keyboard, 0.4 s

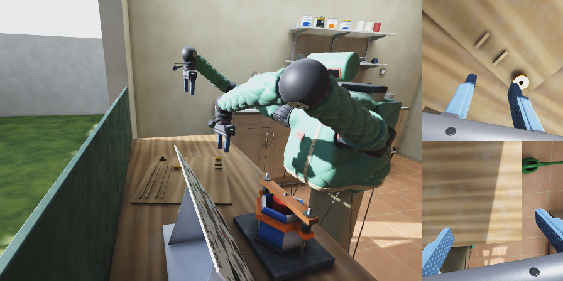R -126 169 1403, 0 100 0, -38 0 92, 110. L 70 385 1028, 1 100 -1, -53 1 85, 44. Camera 1344, 1 32 95, 100 -3 0

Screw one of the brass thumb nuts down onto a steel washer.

L> a15 f15 w53 q11
